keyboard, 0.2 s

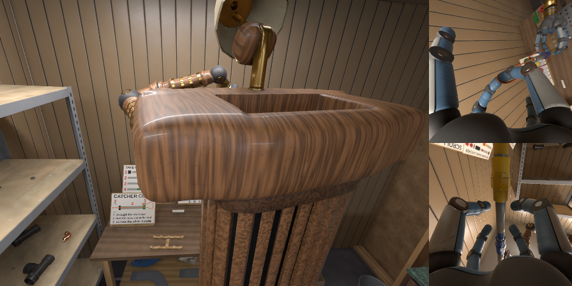R 160 659 1158, -99 0 17, -12 -71 -70, 68, tips 0 -43 179, 44 0 179, 0 45 179, -45 0 179. L 145 260 1156, 44 67 60, 40 46 -80, 0, tips 0 7 163, 121 0 175, 0 -8 163, -121 0 174. Base. Camera 1127, 2 39 92, 100 -5 0

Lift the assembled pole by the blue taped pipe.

R> x9 thumb 0 4 0 index -5 0 0 middle 0 -4 0 ring 4 0 0
